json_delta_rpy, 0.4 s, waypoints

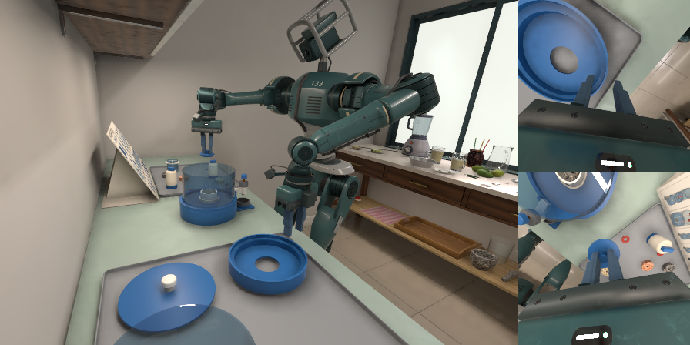R 481 -156 196, 0 0 -100, 80 -60 0, 15. L 476 341 85, 0 0 -100, -100 -8 0, 36. Base. Camera 920 743 407, -59 -75 -28, -79 60 6

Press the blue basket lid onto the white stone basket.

{"right": {"position": {"x": 38.6, "y": 83.7, "z": 0.0}, "rotation": {"roll": 0.4, "pitch": 0.1, "yaw": 1.6}, "grip": 0.00}, "left": {"position": {"x": 0.4, "y": -0.9, "z": 0.8}}, "base": {"forward": -0.4, "left": -0.1, "turn_left": 0.0}}
